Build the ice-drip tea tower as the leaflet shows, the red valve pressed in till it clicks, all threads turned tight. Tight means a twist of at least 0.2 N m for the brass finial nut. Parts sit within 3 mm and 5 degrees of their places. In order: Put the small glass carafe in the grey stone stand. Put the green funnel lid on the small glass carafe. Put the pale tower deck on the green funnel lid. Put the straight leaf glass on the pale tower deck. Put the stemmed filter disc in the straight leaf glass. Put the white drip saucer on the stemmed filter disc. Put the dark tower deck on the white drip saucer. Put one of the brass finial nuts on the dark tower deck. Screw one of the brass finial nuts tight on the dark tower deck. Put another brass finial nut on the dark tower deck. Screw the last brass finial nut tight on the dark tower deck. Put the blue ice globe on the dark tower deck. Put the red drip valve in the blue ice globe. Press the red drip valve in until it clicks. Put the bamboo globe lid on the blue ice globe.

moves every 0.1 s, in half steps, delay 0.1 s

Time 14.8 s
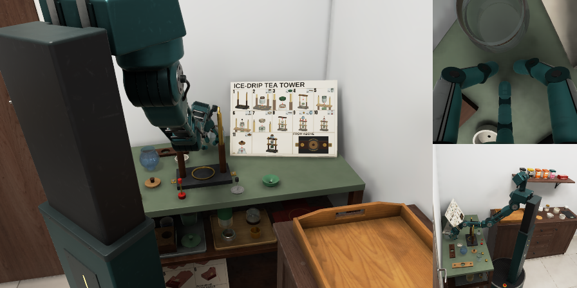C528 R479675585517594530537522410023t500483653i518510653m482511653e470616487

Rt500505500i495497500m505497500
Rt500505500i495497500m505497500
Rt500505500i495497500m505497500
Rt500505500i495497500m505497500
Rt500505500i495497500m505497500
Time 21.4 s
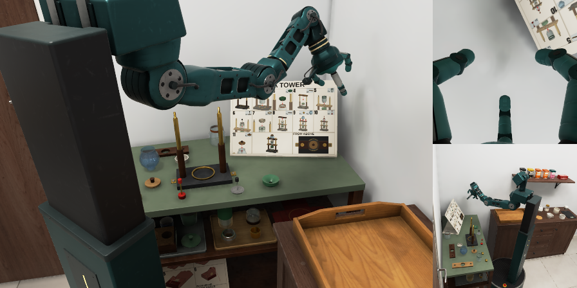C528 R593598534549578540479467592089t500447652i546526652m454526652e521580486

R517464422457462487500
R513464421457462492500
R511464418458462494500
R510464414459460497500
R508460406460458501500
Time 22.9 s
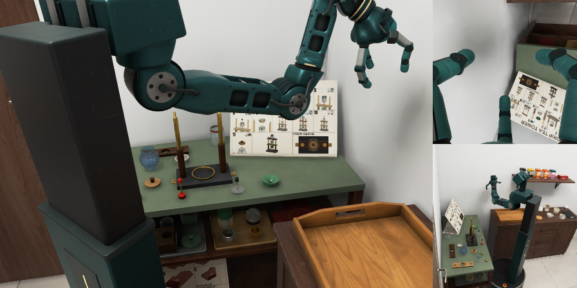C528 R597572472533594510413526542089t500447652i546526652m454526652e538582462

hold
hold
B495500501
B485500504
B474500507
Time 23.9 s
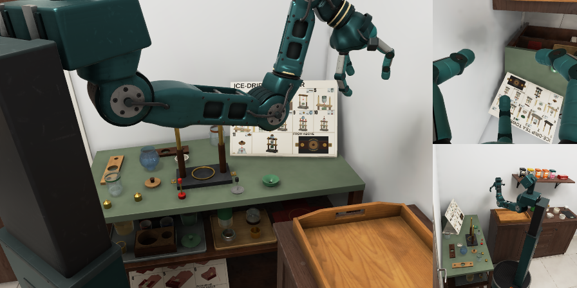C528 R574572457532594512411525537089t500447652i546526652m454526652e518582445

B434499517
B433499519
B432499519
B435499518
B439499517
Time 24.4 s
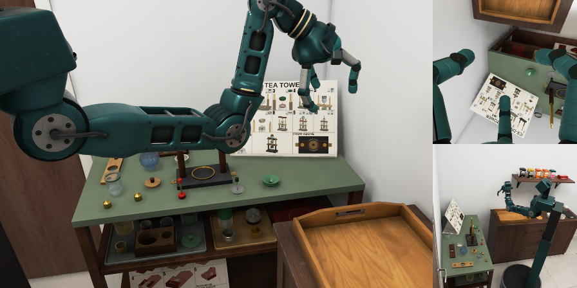C528 R549572435531594515408526531089t500447652i546526652m454526652e494582420

B444499516
B450499514
B458499512
B467500509
B477500505
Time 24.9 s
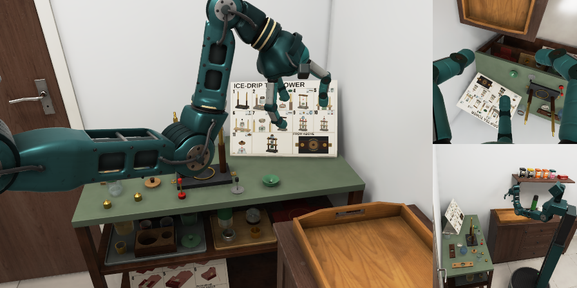C528 R534571422531594516407526527089t500447652i546526652m454526652e477582402

B487500503
B499500506
B514500518
R501504508 B529501535
B540502550
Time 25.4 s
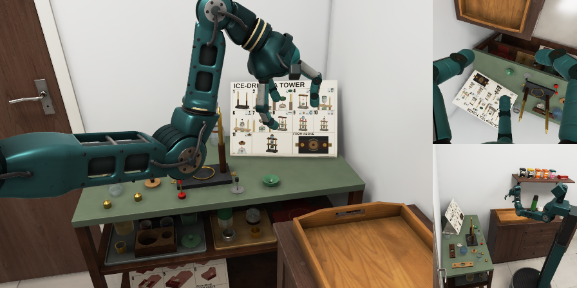C528 R530571431529594519406525522089t500447652i546526652m454526652e475582409

R501504515 B545502556
R499502509 B543502553
B533501542
B519500524
R498492484
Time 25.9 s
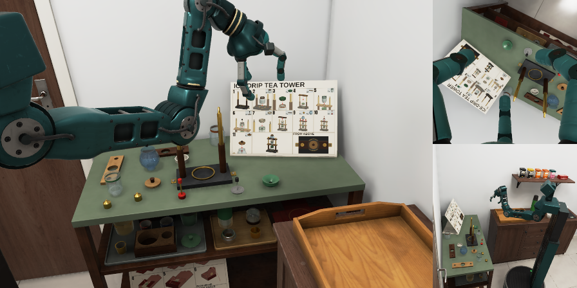C528 R520573472526594522403525505089t500447652i546526652m454526652e469582438

hold
R503496490
hold
hold
hold
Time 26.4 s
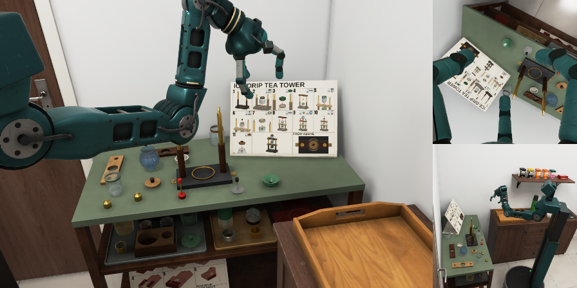C528 R521572470526594522403525506089t500447652i546526652m454526652e470582438

hold
R499498496
hold
hold
B503500504
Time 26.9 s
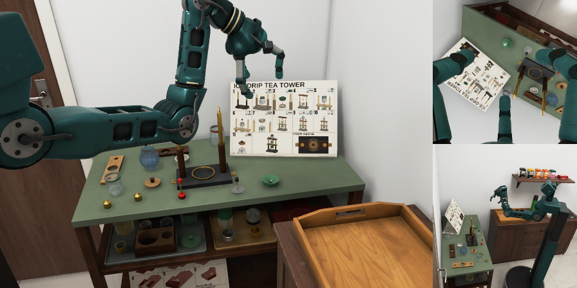C528 R520572470526594523403525506089t500447652i546526652m454526652e470582438

B513500514
B527501530
B541502546
R500506517 B551503557
R497506516 B557503562
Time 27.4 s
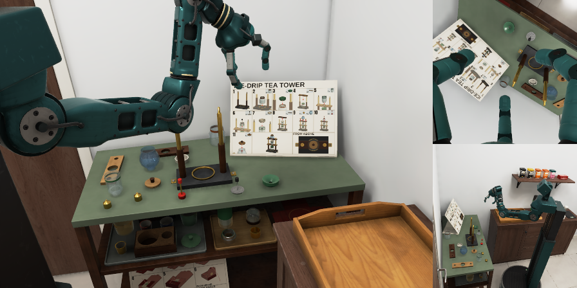C528 R510572499523594526403525494089t500447652i546526652m454526652e463582461

B559504564
B558504563
B553503557
B544502546
B532501534
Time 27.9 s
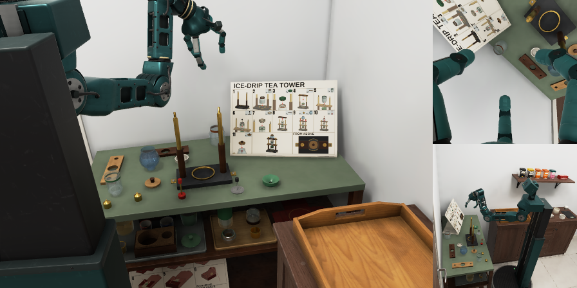C528 R481572548517594530407525472089t500447652i546526652m454526652e445582499

B518501519
R504494488
hold
hold
R502500499
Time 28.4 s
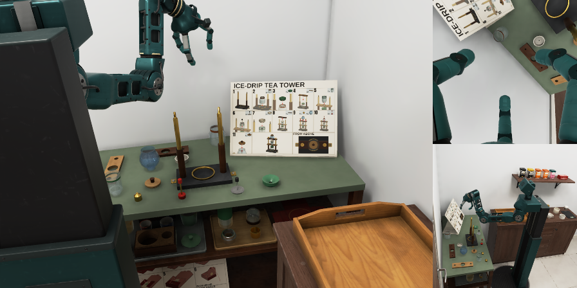C528 R477571553516594531408526469089t500447652i546526652m454526652e441582505

hold
hold
hold
hold
hold
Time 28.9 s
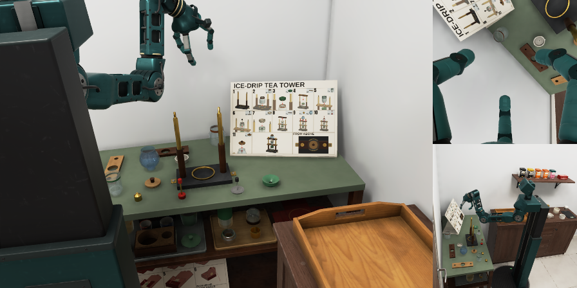C528 R477572553516594531408525469089t500447652i546526652m454526652e442582505

hold
R499502503
R500510500e500510500
R499520498e500520500
R500530500e500530500
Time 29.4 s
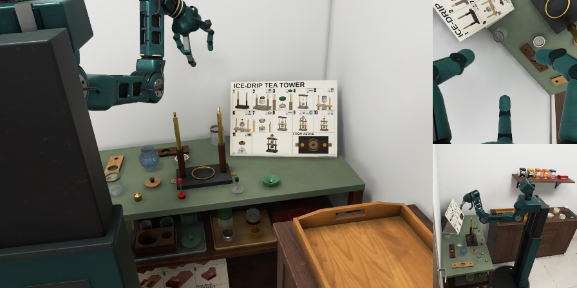C528 R477574553516594530408525469089t500447652i546526652m454526652e442584504

R500538500e500538500
R500550500e499548498
R500552500e499550498
R500546500e499546498
R500538500e500540500
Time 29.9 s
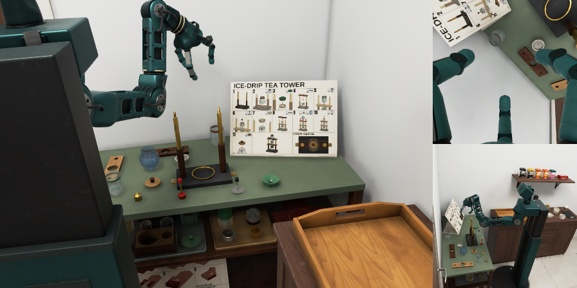C528 R477588553516594530408525469089t500447652i546526652m454526652e441597504

R500536500e500538500
R500538500e500538500
R500540500e500540500
R500542500e500542500
R500538500e500540500
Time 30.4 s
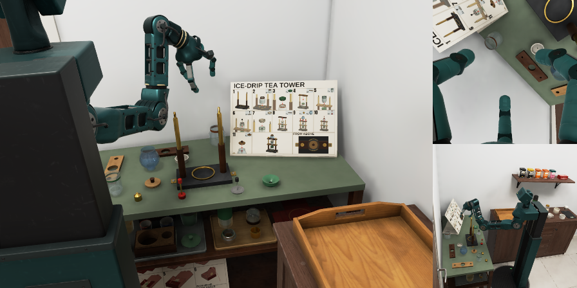C528 R477598553516594531408525469089t500447652i546526652m454526652e441608504

R500540500e500540500
R500538500e500538500
R500538500e500538500
R500538500e500538500
R500538500e500540500
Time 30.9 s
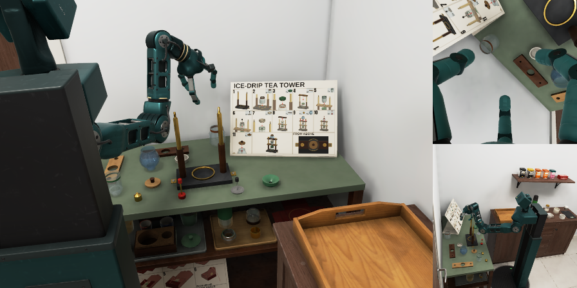C528 R477608553516594530408525469089t500447652i546526652m454526652e441618504

R500538500e500540500
R499538498e500538500
R499538498e500538500
R500536500e500536500
R500532500e501532502
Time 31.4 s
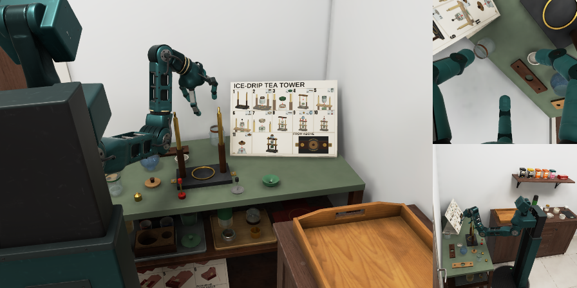C528 R477619553516594530408525469089t500447652i546526652m454526652e441629504

R498524501e501526504
R500512500
R500502500
hold
hold
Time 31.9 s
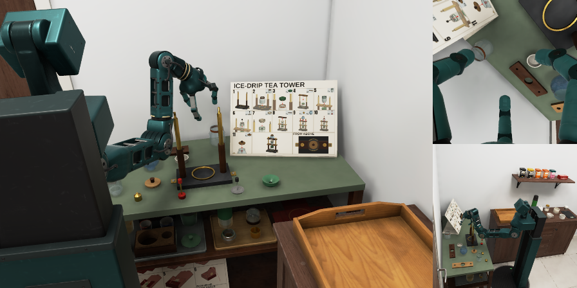C528 R477622553516594531408525469089t500447652i546526652m454526652e442632505

hold
R500508525502498493500
R499512551504494488500
R497518575505488483500
R499520589505482477500
R505520594505480473500
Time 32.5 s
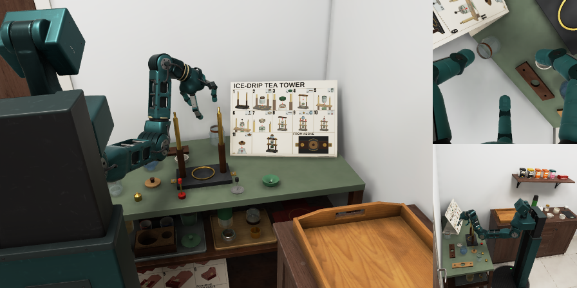C528 R477624566523591534413535464089t500447652i546526652m454526652e437633506

R511520593507482466500
R517518579511486458500
R521514565511492452500
R526516561511496452500
R530520562511498458500
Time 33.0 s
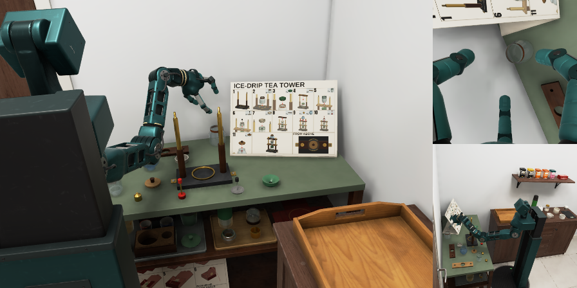C528 R482629588549576542437565457089t500447652i546526652m454526652e430638505

R534534562508498474500
R535544558
R525546536
R511540513
R503524503
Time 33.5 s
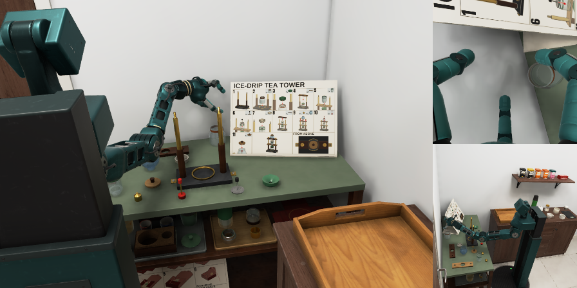C528 R490639601560566546448575459089t500447652i546526652m454526652e431635506

hold
hold
hold
R500520500t500503500i498499500m502499500
R498544501t500504500i495497500m505497500
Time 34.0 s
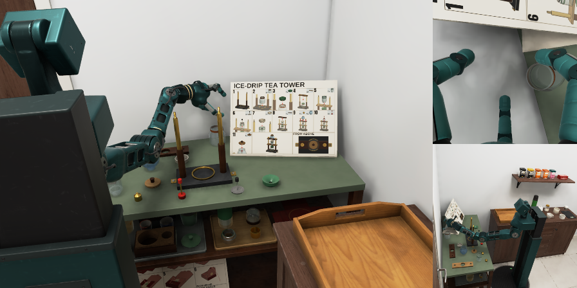C528 R490642601560566546448575460089t500448652i546526652m454526652e431636506

R498562501t500502500i498499500m502499500
R498570501t500505500i494496500m506496500
R498564501t500499500i501500500m499500500
R498554501t500499500
R500540500t500498500
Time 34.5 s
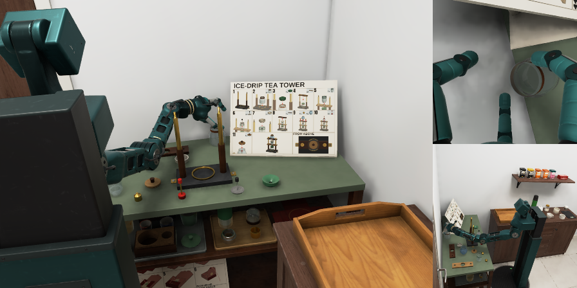C528 R490659601560566546448575460081t500451652i542524652m458524652e431641504

R500528500
R500514500
hold
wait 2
Rt500506500i495497500m505497500
Rt500511500i490494500m510494500
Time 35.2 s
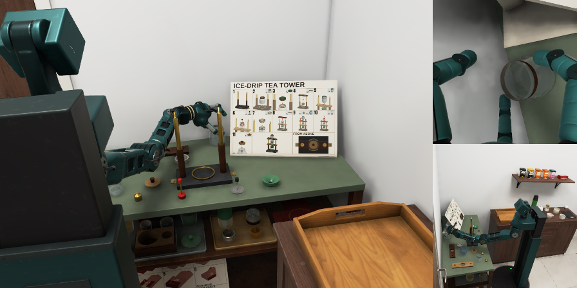C528 R490662601560566546448575460083t500450652i543525652m457525652e431642504

Rt500512500i490494500m510494500
Rt500501500i499499500m501499500
Rt500505499i493496499m507496499
Rt500510498i487493497m513493497
Rt500517495i479488493m521488493
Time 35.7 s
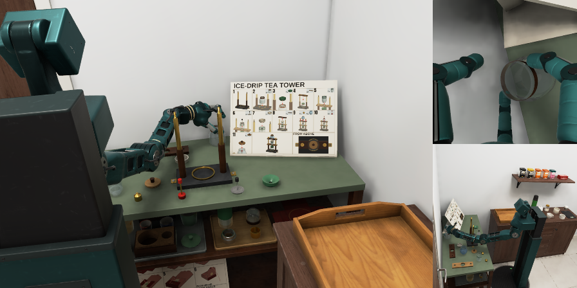C528 R490662601560566546448575460063t500461652i534520652m466520652e431642504

Rt500513496
hold
Rt500501500i483490494m517490494
Rt500489505i497498501m503499501
hold
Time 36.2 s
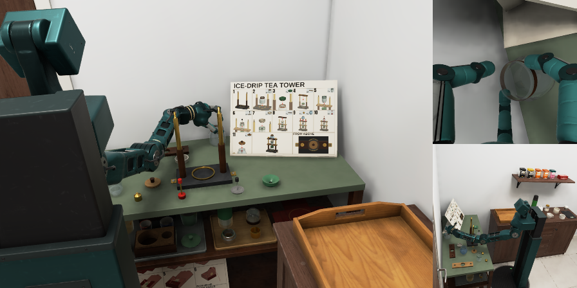C528 R490663601560566546448575460051t500476648i533519652m467519652e431642504

Rm504498500
Ri495497500
Rt500499500i494496499m506497499
R500500500i493496499m506496499
R500496500m507496499
R500488500i492496498m508496498e502492499
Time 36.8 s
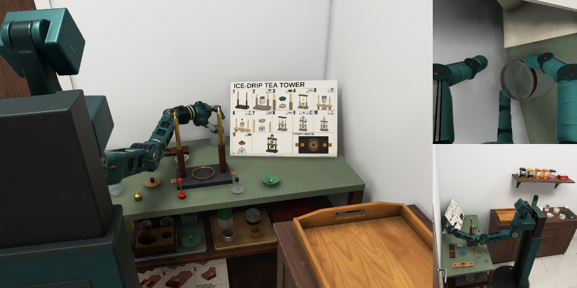C528 R490662601560566546448575460059t500465653i534519654m466520653e431642504

R500478500i492495498m508495498e502482499
R500472500m509495498e501474497
R499468498i491495497e501468497
R499462498i490494497m510494497e501462497
R500456500e502458499
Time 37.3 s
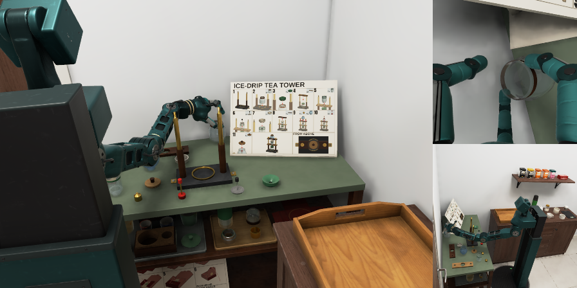C528 R490654601560566546448575460059t500465653i533519653m466519653e431634503

R500450500i490494497m511494497e502460499
R500452500i489494497e502462499
R500458500i489493496m512493496e502464499
R500464500i488493496e502466499
R500466500m513493496e501466497
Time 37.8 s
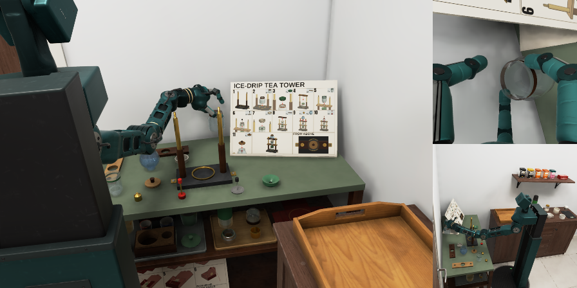C528 R490642601560566546448575460058t500465653i533519653m467519653e431624504

R499464498i487493496e499464498
R499460498m513492496e499462498
R500462500i486492496m514492496e500462500
R500464500i486492495e500464500
R500464500i485492495m515492495e500464500
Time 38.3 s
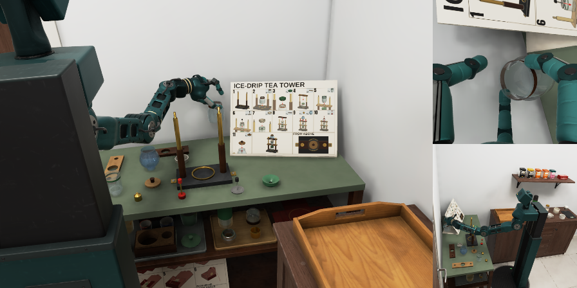C528 R490633601560566546448575460058t500465653i533519653m467519653e431614504

R500462500e499464498
R499464498i485491495m516491495e499464498
R499460498i484491495e499462498
R500460500e500460500
R498460501m517490495e500462500
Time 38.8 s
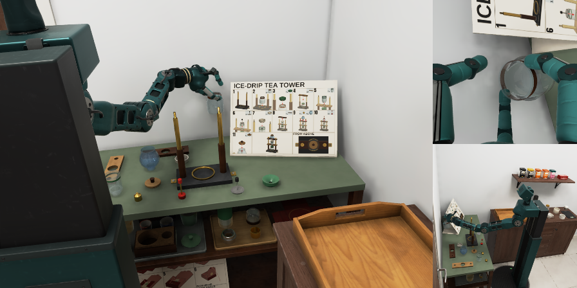C528 R490622601560566546448575460058t500465653i533519653m467519653e431604504

R498464501i483490494m517490494e500464500
R500462500e500464500
R500464500i482490494m518490494e502464499
R500462500e502464499
R499464498i481489494m519489494e501466497
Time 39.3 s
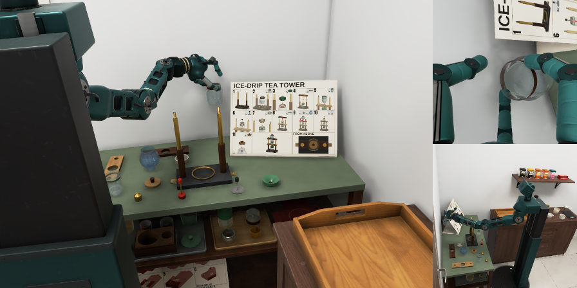C528 R490613601560566546448575460058t500465653i533519653m467519653e431594504

R499462498e501464497
R500462500i481489493m519489493e502462499
R500464500i480489493m520489493e500464500
R500464500e500464500
R500462500i479488493m521488493e500464500
